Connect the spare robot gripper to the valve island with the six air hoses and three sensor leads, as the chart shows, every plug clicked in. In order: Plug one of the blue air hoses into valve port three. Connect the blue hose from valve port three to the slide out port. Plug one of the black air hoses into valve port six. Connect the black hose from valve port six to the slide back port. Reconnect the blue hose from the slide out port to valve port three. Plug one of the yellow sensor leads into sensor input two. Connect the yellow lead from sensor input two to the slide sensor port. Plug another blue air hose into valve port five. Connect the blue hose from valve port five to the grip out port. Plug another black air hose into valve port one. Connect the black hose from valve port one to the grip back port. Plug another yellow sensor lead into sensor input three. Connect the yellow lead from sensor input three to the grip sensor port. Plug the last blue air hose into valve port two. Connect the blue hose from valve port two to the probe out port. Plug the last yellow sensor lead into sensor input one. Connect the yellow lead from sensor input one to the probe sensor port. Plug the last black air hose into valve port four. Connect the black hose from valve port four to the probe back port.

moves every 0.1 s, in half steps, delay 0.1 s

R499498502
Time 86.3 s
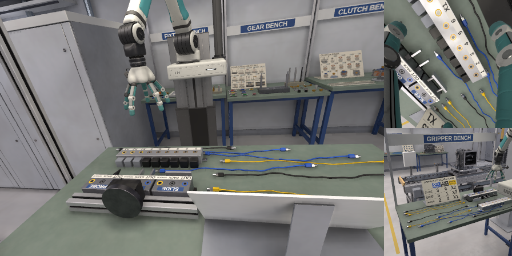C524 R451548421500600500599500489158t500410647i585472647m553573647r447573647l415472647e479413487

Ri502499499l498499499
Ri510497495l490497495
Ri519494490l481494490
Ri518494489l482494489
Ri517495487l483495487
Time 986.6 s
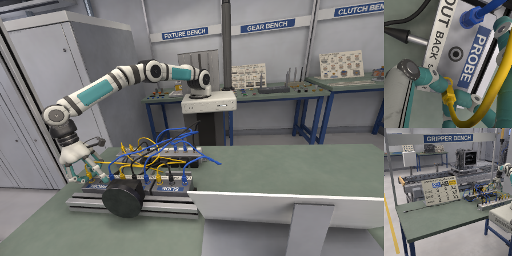C524 R395601379518598489430505429011t500486632i591470645m507511630r494511632l411471645e451520460

R500502503
R499502502
R499504502
hold
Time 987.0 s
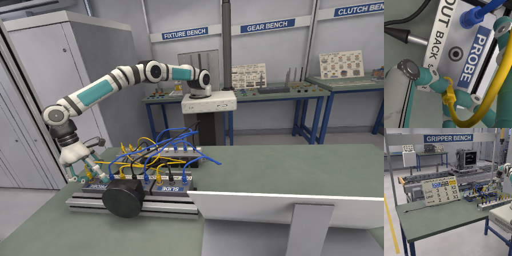C524 R395601379518598489430505429011t500486632i591470645m507511630r494511632l411471645e451520460

R499502504
R500500503
R500502503
hold
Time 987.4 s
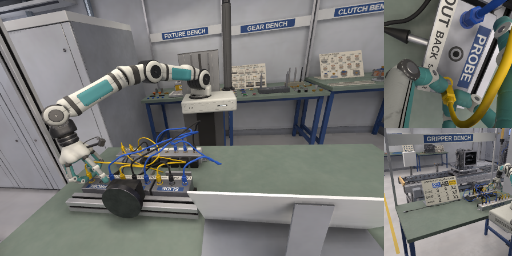C524 R395601379518598489430505429011t500486632i591470645m507511630r494511632l411471645e451519460

R500504503
R502506501
R500506503
R502504504
R504502505
R505502504
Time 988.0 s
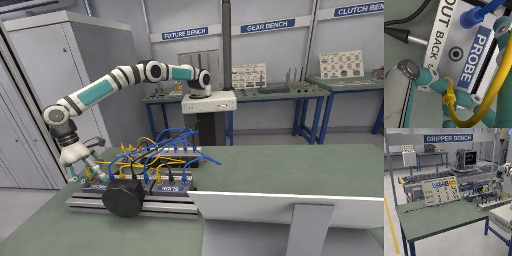C524 R395601379518598489430505429011t500486632i591470645m507511630r494512632l411471645e451519460

R504500501
hold
R506498502
R506496499
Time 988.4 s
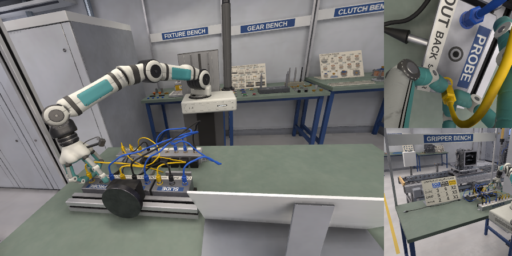C524 R395601379518598489430505429011t500486632i591470645m507511630r494512632l411471645e451519460

R504498498
R504502498
R504506501
R504506498
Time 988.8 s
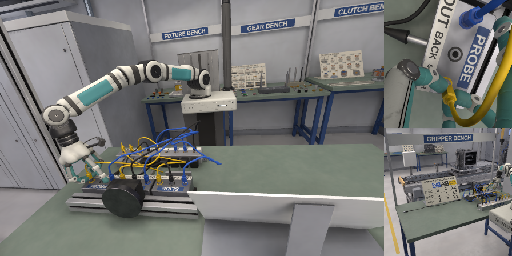C524 R395601378518598489430505429011t500486632i591470645m507511630r494512632l411471645e451519459

hold
R504504498
R501502498
hold
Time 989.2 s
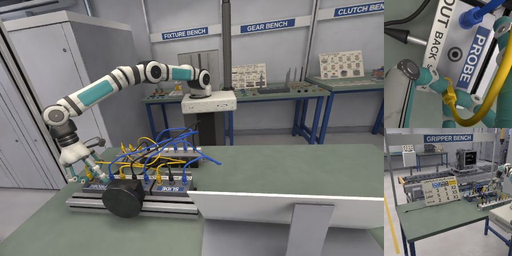C524 R395601378518598489430505429011t500486632i591470645m507511630r494511632l411471645e451520459

R502502501
R502504501
hold
R502504501
R499502502
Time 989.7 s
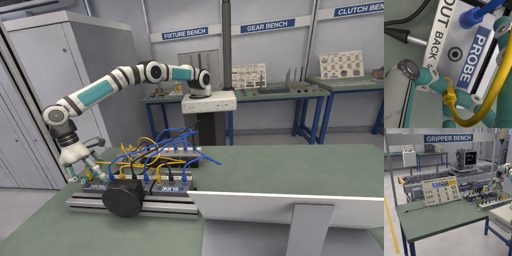C524 R395601378518598489430505429011t500486632i591470645m507511630r494511632l411471645e451520459

R497500500
R497500500
R496498502
R498498503
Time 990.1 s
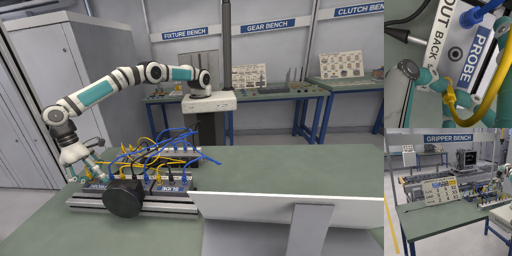C524 R395601378518598489430505429011t500486632i591470645m507511630r494511632l411471645e451521459

R499500504
R500502503
hold
R500504503
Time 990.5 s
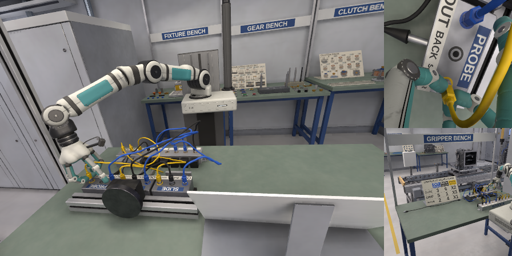C524 R395601379518598489430505429011t500486632i591470645m507511630r494511632l411471645e451520460

R499504504
R498500506
R497502508
R497500508
R500498507
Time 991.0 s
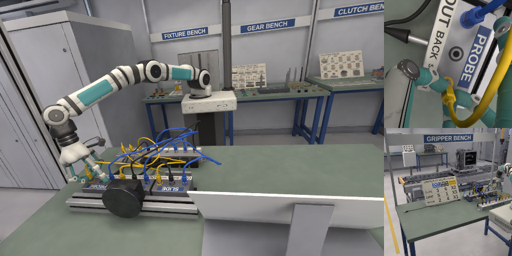C524 R395601379518598489430505429011t500486632i591470645m507511630r494511632l411471645e451519460

R502500504
R502502504
R502504504
hold
R502506504
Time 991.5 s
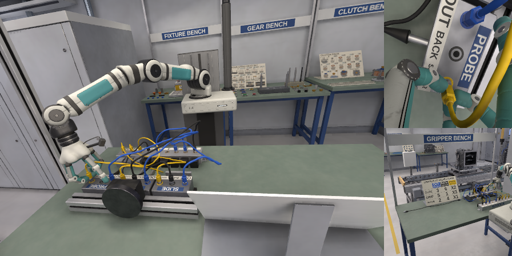C524 R395601379518598489430505429011t500486632i591470645m507511630r494512632l411471645e451519460

R501504506
R504502508
hold
R505502506
R505500506
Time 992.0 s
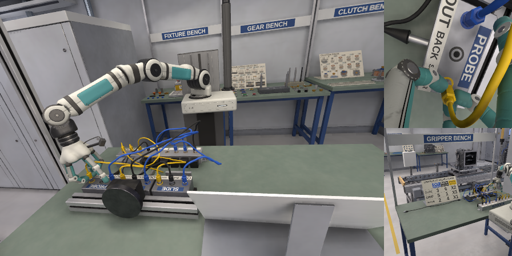C524 R395601379518598488430504429011t500486632i591470645m508511630r494512632l411471645e451518460

R505500504
R503502502
R503504502
R503506502
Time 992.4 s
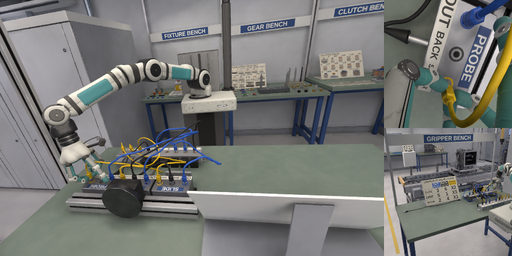C524 R395601379518598489430505429011t500486632i591470645m508511630r494512632l411471645e451518460

hold
R506504502
R509502502
R509502502
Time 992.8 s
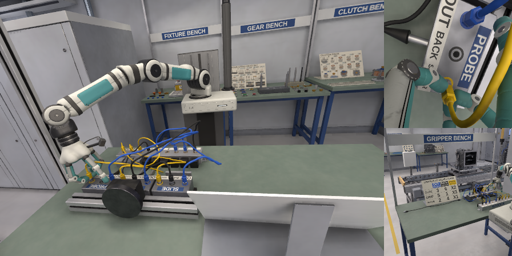C524 R395601379518598489430504429011t500486632i591470645m508511630r494512632l411471645e451518460

R508500499
R506500502
R503502502
hold
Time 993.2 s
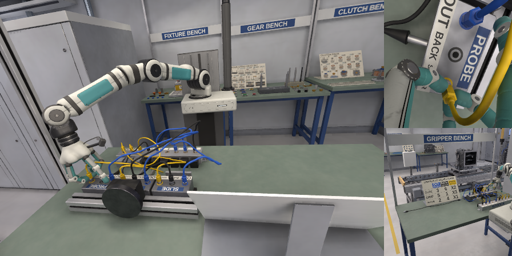C524 R395601379518598489430505429011t500486632i591470645m508511630r494512631l411471645e451518460

R504504501
R504506501
hold
R507502498
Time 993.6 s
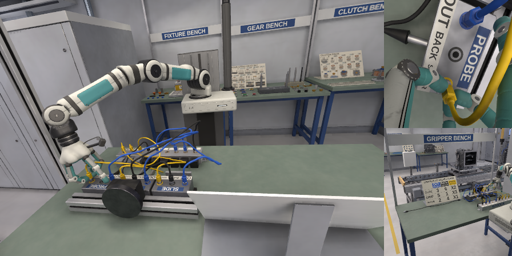C524 R395601379518598489430505429011t500486632i591470645m508511630r494512631l411471645e451519460

R505502496
R505502496
R504500498
R503500500
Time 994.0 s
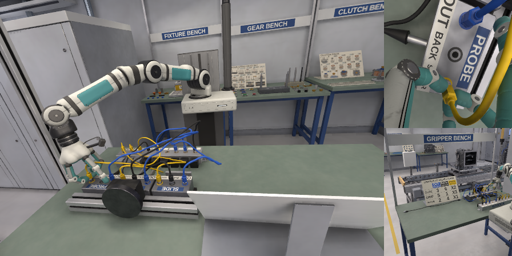C524 R395601378518598489430505429011t500486632i591470645m507511631r494512632l411471645e451520459

R503502500
R502504501
hold
hold
R501502498
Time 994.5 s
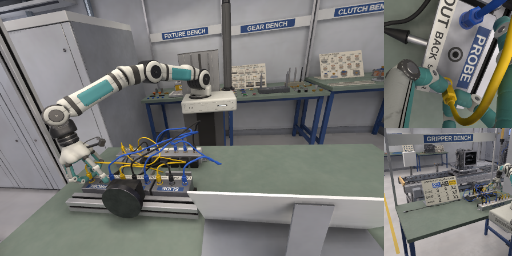C524 R395601378518598489430505429011t500486632i591470645m507511630r494512632l411471645e451520459

R500502497
R499502494
R496498495
R499498502
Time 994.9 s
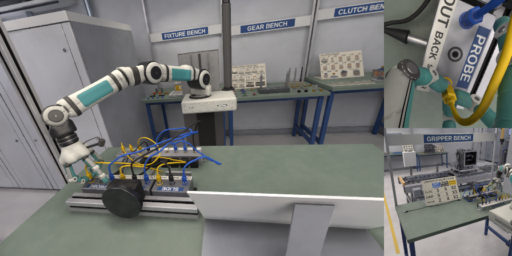C524 R395601378519598490430506429011t500486632i591470645m507511630r494511632l411471645e451522459

R500500503
R500502503
R500504503
hold
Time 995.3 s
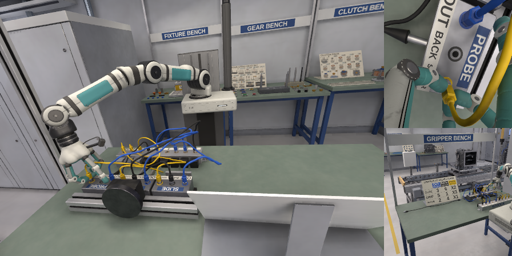C524 R395601378518598489430505429011t500486632i591470645m507511630r494511632l411471645e451520459

hold
R496502502
hold
R493500502
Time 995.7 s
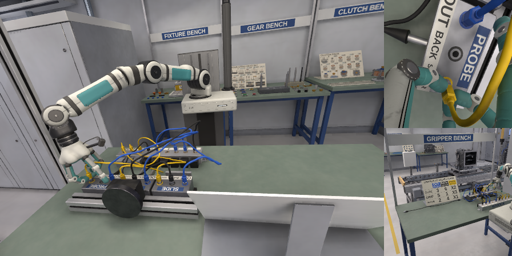C524 R395601379519598489430505429011t500486632i591470645m507511630r494511632l411471645e451520459

R495498504
R499498504
R500500503
R500502503
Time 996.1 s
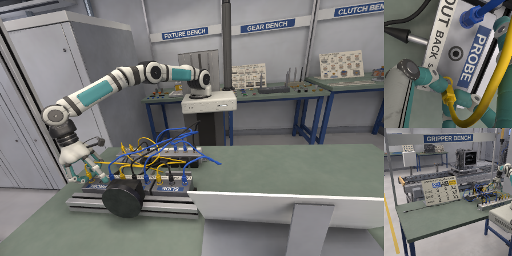C524 R395601379518598489430505429010t500486632i591470645m507510630r494511631l411471645e451520460

R500504503
hold
R498502503
R495502506
hold
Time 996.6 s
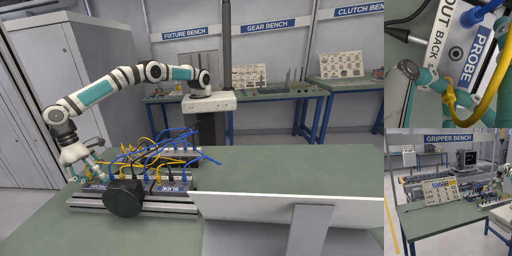C524 R395601379519598489430505429010t500486632i591470645m508510630r494511631l411471645e451520460

R494500508t500520482m489487487r508485486
R498498506
R499500504
R502502504
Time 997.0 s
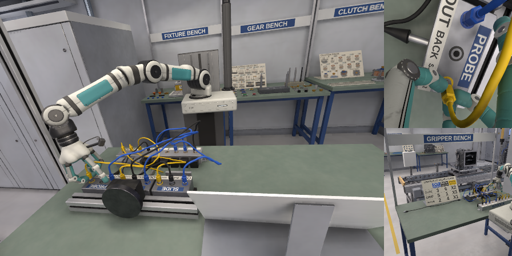C524 R395601379518598489430505429010t500486632i591470645m508511631r494511632l411471645e451519460

hold
R500504503
hold
hold
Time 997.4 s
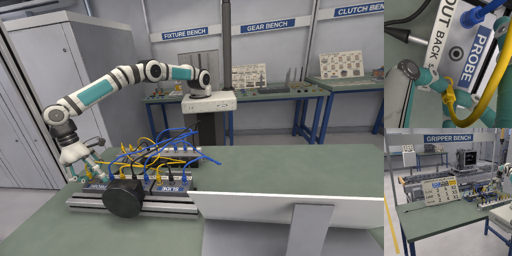C524 R395601379518598489430505429010t500486632i591470645m508511631r494511631l411471645e451519460

R500504503503500502500
R502506504505500504500
R502508504
R502512504502500501500
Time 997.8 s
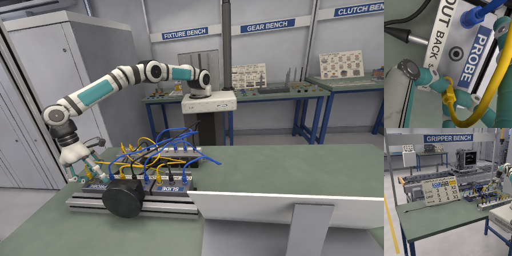C524 R395601379517598490430505429011t500486632i591470645m507511631r494511631l411471645e451519459

R502518504502500501500
R501520506
R499520504
R499516504
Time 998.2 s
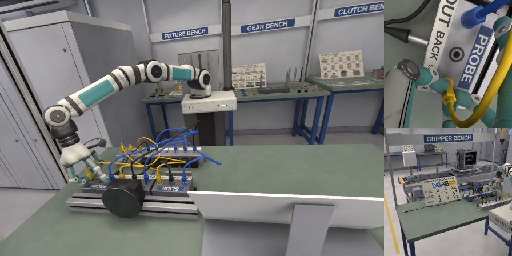C524 R395602379516598491430505429011t500486632i591470645m507511630r494511631l411471645e451520459

R499516504
hold
R499518504t500519483m490486487r509485486
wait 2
R501514506t500511492m495493494r505492494
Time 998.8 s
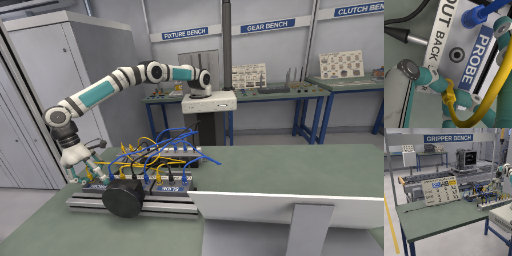C524 R395602379516598491430505429011t500486632i591470645m508510630r494511631l411471645e451520459

R499510504t500501500m499500500r500499500
R499504504t500499500m500501500r500501500
R500492507m500500501r499500500
R497468510492500497500r500501500
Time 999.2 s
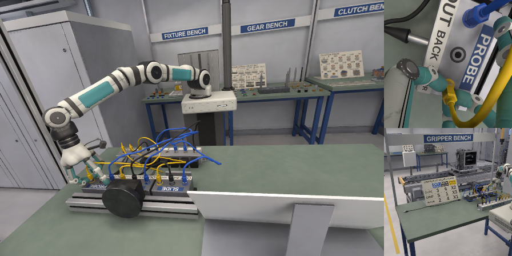C524 R395601379517598491430505429013t500484633i591470645m508512632r493511631l411471645e451520459

R495444516482500494500m500499499
R492430527468498486500t500496499m502502498r498503500
R493422535457496480500t500498500i504499498m501500498r498502500l496499498
R491412541450492483500t500496500i512496492m503504501r496504501l486496492
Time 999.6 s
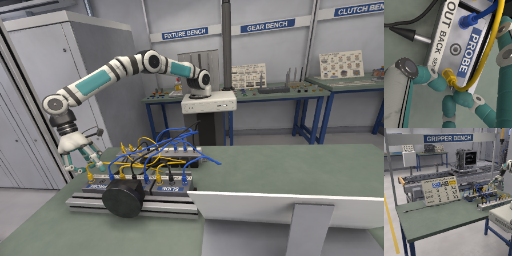C524 R393589383525592471431496428017t500482632i591470645m509513630r492513631l410471644e450504469

R496406542450488490500i516495489l484495491
R503398542457484500500t500495500i515495489m504506502r495505501l487496492
R509392542466480512500t500498501m502503502r498502501l489497492
R513386540474478521500t500496501i507498495m503504501r497504501l493498494
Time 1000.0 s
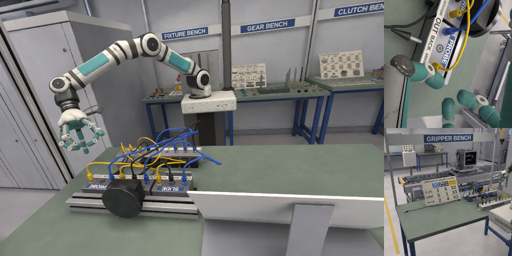C524 R393567391530579447440472425028t500478632i608465633m513518632r488517632l393465634e453487482

R515388539481478526500t500494500m504506500r496505500l495498495
R515396536483478525500t500491500i503499498m506508500r494508500
R513412532486482522500t500490504m506509505r493509504l498499498
R508436523491486516500t500489508m507509509r493509508
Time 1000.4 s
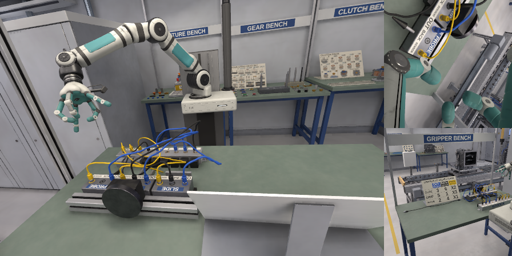C524 R396545398524577440458453422046t500469634i612463630m518525634r482525634l388463630e463474492

R506458515493492510500t500489511i501500499m505507509r494507509
R502480507496496505500t500490510m505508509r494508510
R502492504m504505506
hold
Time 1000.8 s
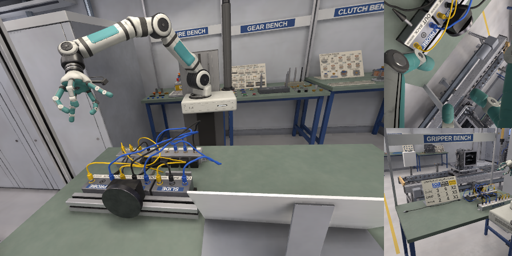C524 R396540400523576439464449422072t500456647i611464631m526535646r474535646l387463629e465472494

hold
hold
R519498502503498502500t500502497m499499499r501499498
R541500499509496504500t500506493m497496495r503496494
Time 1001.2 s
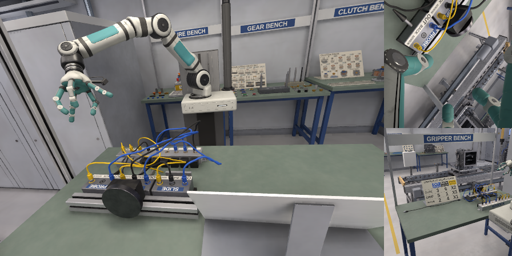C524 R398540400523577440465449421072t500456646i611464631m526536646r474535646l387463629e466471494

R576500495515492506500t500505494m497496495r503496494
R606500492521488508500t500505494m496495493r503496494
R626498493527484511500t500505494m497497494r503496494
R637500491529482512500m497497494r503496494
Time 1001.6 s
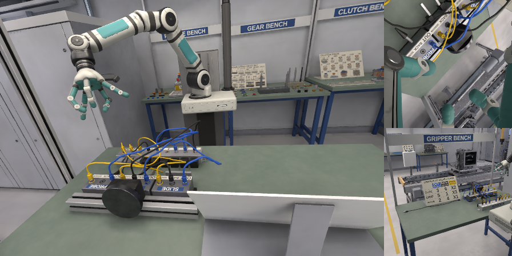C524 R418541399523586454474460412057t500464638i611464631m521529638r478529638l387463629e477465495

R641502489527482511500t500503496m497497494r503496494
R641502489526484509500t500502498m497496496r503496497
R640502488518486509500
R639504485514488508500t500502498m498497499r502498499
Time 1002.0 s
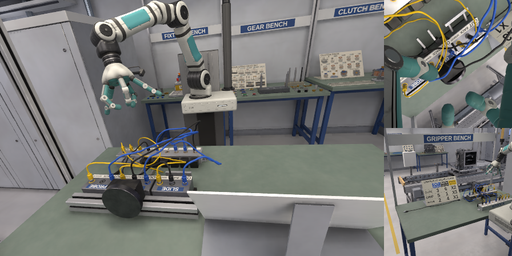C524 R452542396519595474489475404047t500467634i611464631m518525633r482524633l387463629e491461496

R639504482511488508500t500503499
R637504481510488507500t500504499m499497500r501498500
R639504482510488507500m499498500
R639506482510486507500t500502500m499498500r501498500
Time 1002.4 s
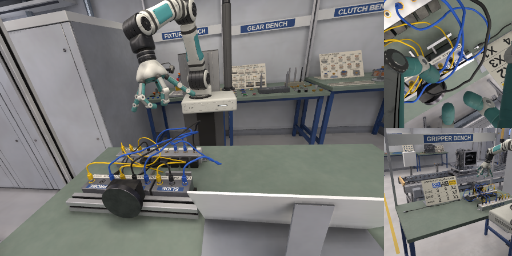C524 R478543392515597482497482402041t500471633i611464631m517523633r483523633l387463629e500459497

R636512480508484506500t500502500
R634518476508482506500t500502499i501500499m499499499
R631530473509476504500t500505498i499500500m498497498r502497498l504501503
R629538469509472502500t500501500i501499498m500500501r501500500l500501500
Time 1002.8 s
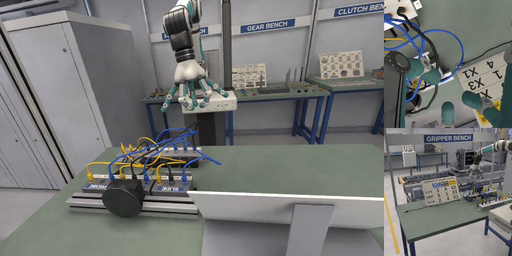C524 R508548386511599490512489401037t500474632i610464632m515521632r484521632l388463630e506461491

R625542467507470500500t500502499i502499498m499499499r501498499l501500501
R624544466507468500500t500500501i504499496m500500501r500500501l498499498
R624546466507468500500m499499500r500499500l499500499
R625546464508468499500t500504498i501500499m497497498r502497498l503501503
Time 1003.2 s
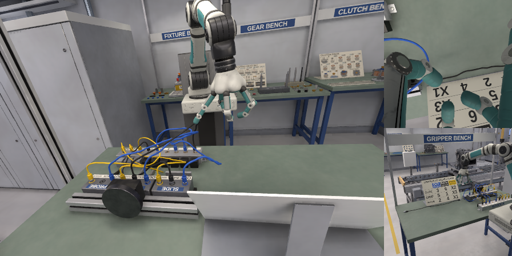C524 R535558378511599500535496406035t500475632i609465633m515520632r485520632l388463630e515468476

R618548464507470498500t500501500i504499496m499500500r501500500l499500500
R607556461507472498500t500503499i503499498m499498499r502498499l502501502
R589566459505476496500t500498502i504499496m501501502r499501502l499499499
R571578456504480495500m501501501r499501501l498499498
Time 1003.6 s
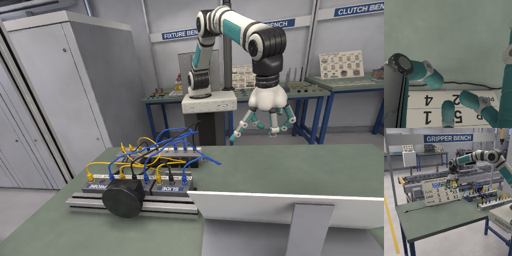C524 R559570370511599508554501416030t500477631i610464632m514519632r486519631l390465632e525483460

R555588451501486496500i503499497r499501501
R543596447501488496500l498500498
R534596448500488497500
R527592451500490497500
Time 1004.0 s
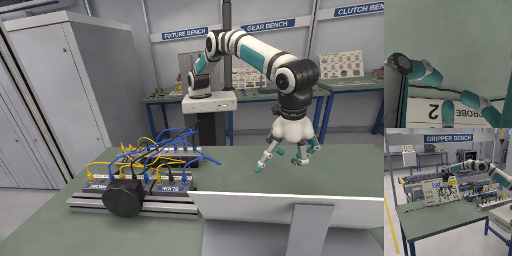C524 R569591358511599511562502422033t500475633i613464629m514520632r486520632l387464629e532505446

R517580460498494496500
R507570468
R498546479
R496528489498500499500
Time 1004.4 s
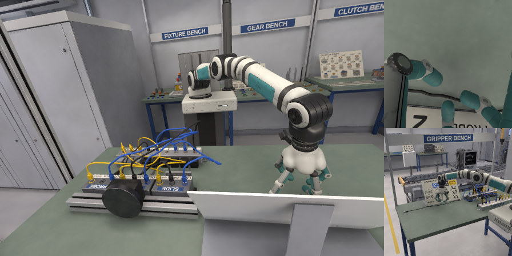C524 R572606351512599512565501424033t500475633i613463629m514520632r486520632l387464629e534525440

R497510498
R497502500
hold
hold
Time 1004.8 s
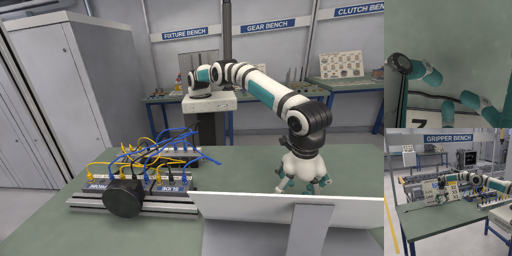C524 R572608350513599511565500424033t500475633i613463629m514520632r486520632l387464629e534527439

hold
hold
hold
R495498504
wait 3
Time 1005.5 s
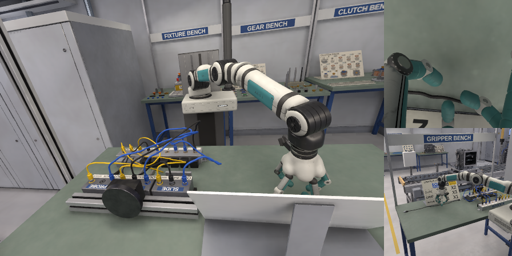C524 R572608350513599511565500424033t500475633i613463629m514520632r486520632l387464629e534527439

R498506503
R498516503
R499528504
R499532504
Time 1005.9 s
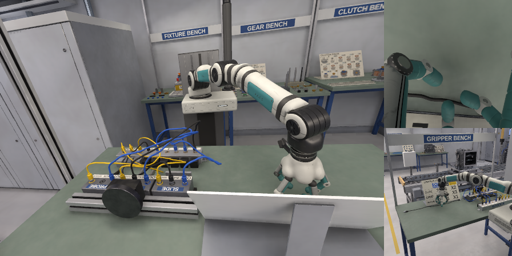C524 R572611350513599511565500424033t500475633i613463629m514520632r486520632l387464629e534529439

R498526506
R498516503
R498506503
R498500503
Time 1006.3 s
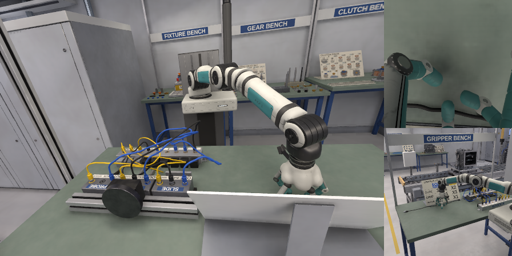C524 R572616351513599511565500424033t500475633i613463629m514520632r486520632l387464629e534531439

hold
hold
R500498510
R503498520
R506498532
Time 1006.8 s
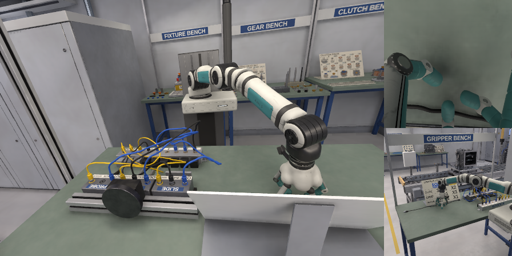C524 R572616352513599511565500424033t500475633i613463629m514520632r486520632l387464629e534527439

R507498540
R510498550
R512498557
R514496561
